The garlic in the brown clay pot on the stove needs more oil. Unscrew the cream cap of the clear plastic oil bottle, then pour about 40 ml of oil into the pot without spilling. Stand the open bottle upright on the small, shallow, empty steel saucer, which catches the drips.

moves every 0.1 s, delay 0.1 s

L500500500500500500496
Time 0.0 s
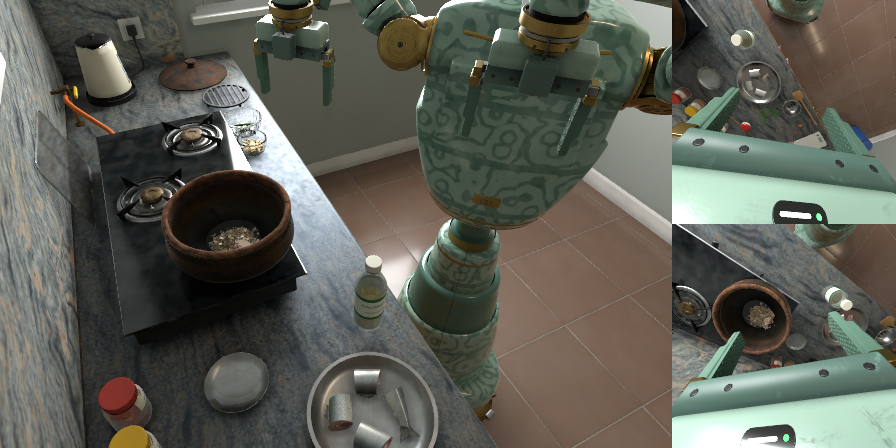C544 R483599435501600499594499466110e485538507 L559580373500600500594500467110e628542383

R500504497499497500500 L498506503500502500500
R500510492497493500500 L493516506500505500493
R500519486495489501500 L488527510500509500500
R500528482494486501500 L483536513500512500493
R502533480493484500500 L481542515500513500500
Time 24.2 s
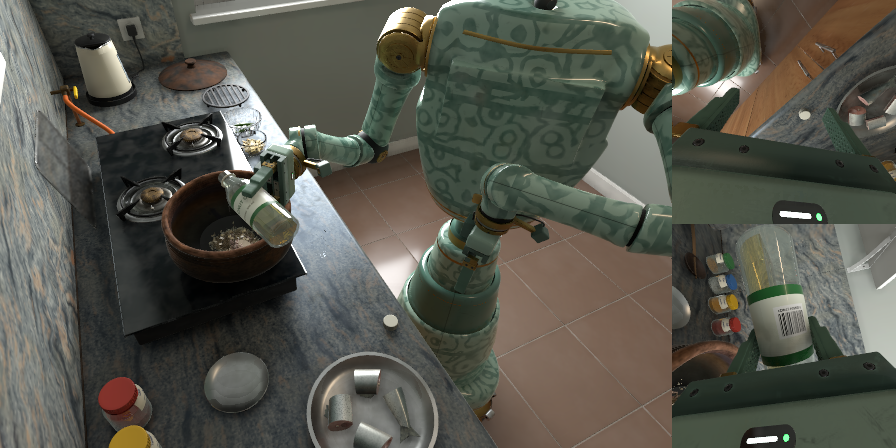C544 R462632398458500409500400500059e525667497 L571674396492600497446493416110e640614366

hold
R500499501501500501500
R500500501506500505500
R500500501511500509500
R500500500513500511500
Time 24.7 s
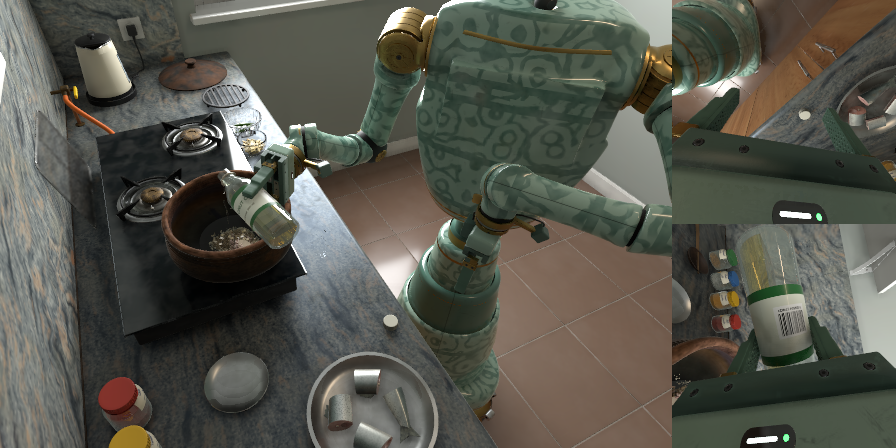C544 R462633398458505410508401491059e523666498 L571674396492600497446493416110e640614366

R500500500513500512500
R500500498513500511500
R500500495513501511500
R500500492513502511500
R499500489514503511500
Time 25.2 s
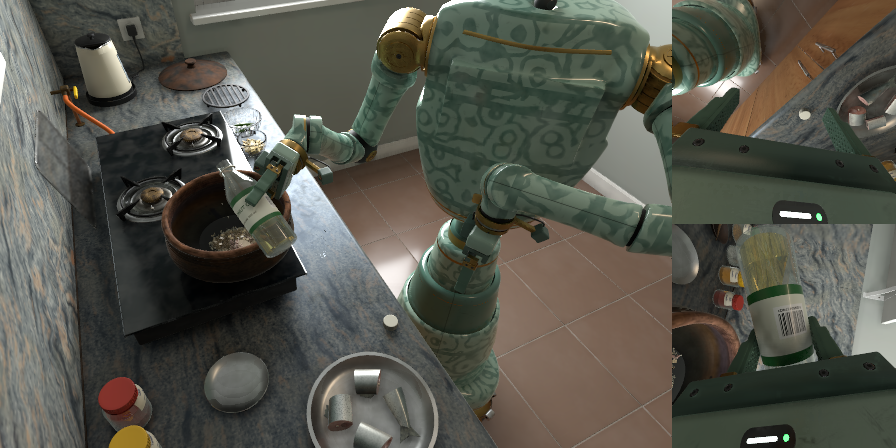C544 R462633396453519414528410465059e516665494 L571674396492600497446493416110e640614366

R499500487514503511500
R498501486513503510500
R498502485513504510505
R497503485514504510500
R497504484514504510500
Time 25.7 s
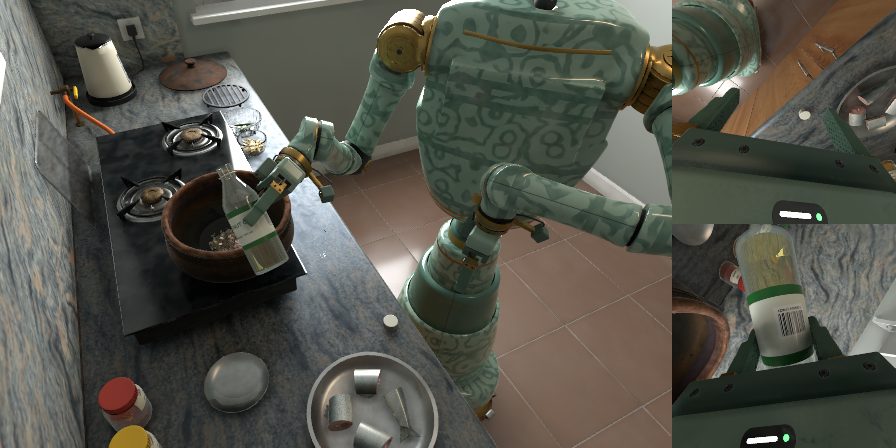C544 R461635387442531424541430441059e512665480 L571674396492600497446493416110e640614366

R497505483514504509500
R496506482514505509500
R495507482514505509500
R495508482514504508500
R495510483514504508500
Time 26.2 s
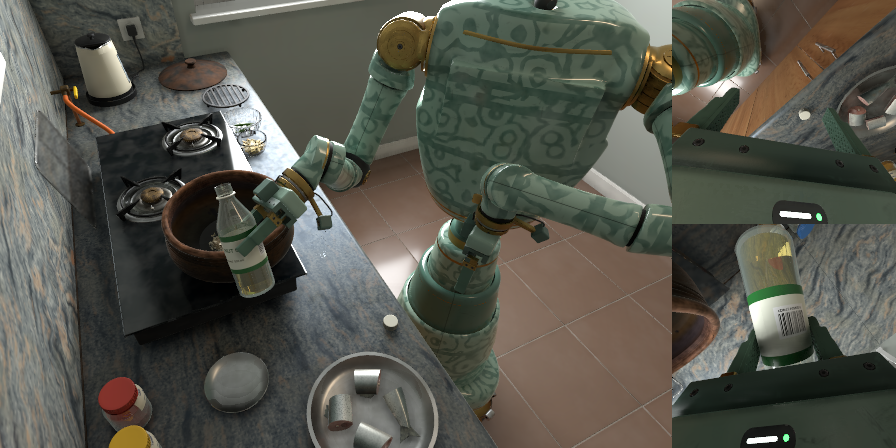C544 R458639377430539440545457421059e510663465 L571674396492600497446493416110e640614366

R494512483515504508500 L500499501
R493513482515504508500
R493515482515504508500
R493517483515503507500e493491481
R492521482513503506500e492490483
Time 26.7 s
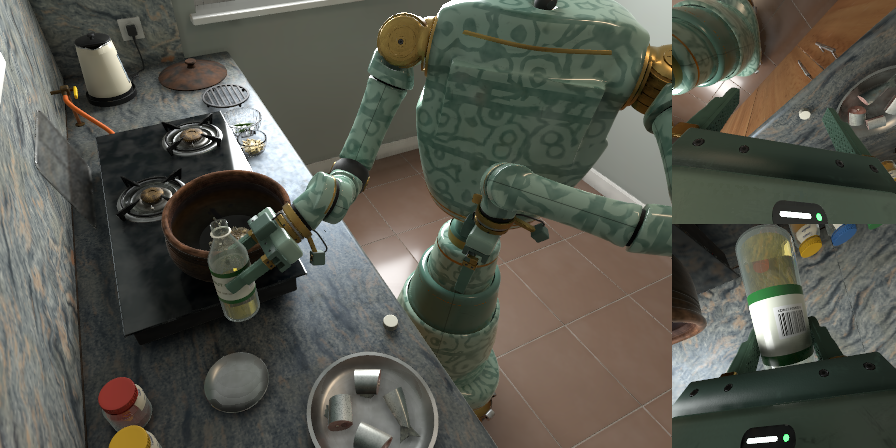C544 R455647366420542457542489410059e508658453 L570674396492600497446493416110e639614366

R490527480510502504500
R490535479506501502500
R490542480
R491547485
R493548491499500499500
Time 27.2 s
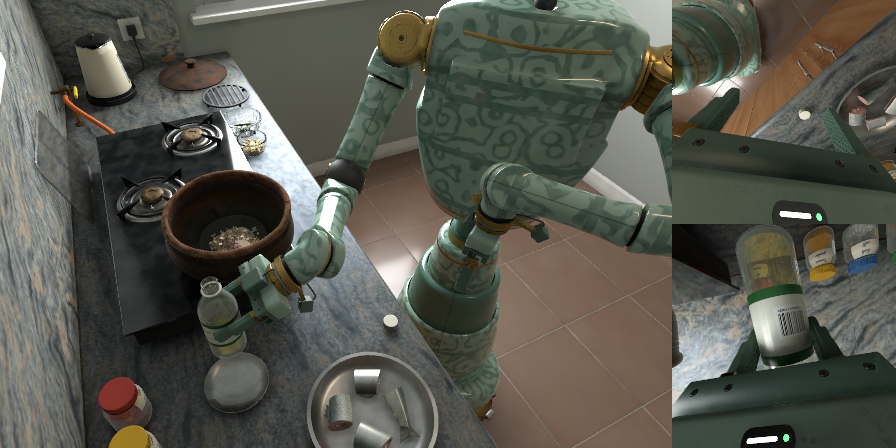C544 R449667355417542464541501409059e506654447 L570674396492600497446493416110e639614366

R496541496e497497497
R498530499
R499516501
R501505501
hold
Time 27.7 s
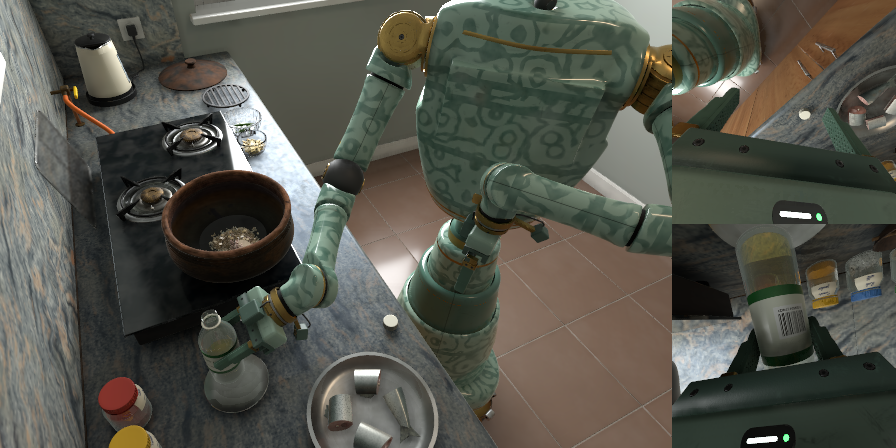C544 R448681353417543463541500409059e505653446 L570674396492600497446493416110e639614366

R501499501
R501500500
R504504497
R508509494
R508514493
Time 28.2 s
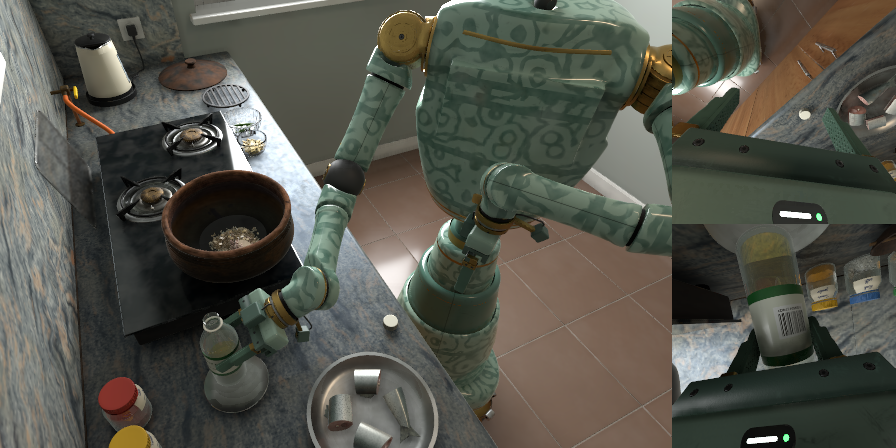C544 R450684352417543463541500409059e507653444 L570674396492600497446493416110e639614366

R506516495
R504514498
R502509500
R501505501
R500505501501500499500
